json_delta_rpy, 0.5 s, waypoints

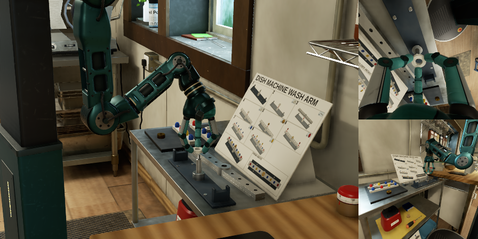R 346 -91 110, 0 0 -100, -45 89 0, 29, tips 0 -22 152, 21 12 152, -20 12 152. Base. Camera -443 -1240 621, 51 81 -29, 85 -53 1

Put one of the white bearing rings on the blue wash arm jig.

{"arm": {"position": {"x": 7.1, "y": 0.2, "z": -27.2}, "grip": 0.10, "thumb": {"thumb_x": 0.0, "thumb_y": 2.8, "thumb_z": -1.1}, "index": {"index_x": -3.6, "index_y": -1.8, "index_z": -1.5}, "middle": {"middle_x": 3.6, "middle_y": -1.8, "middle_z": -1.4}}}
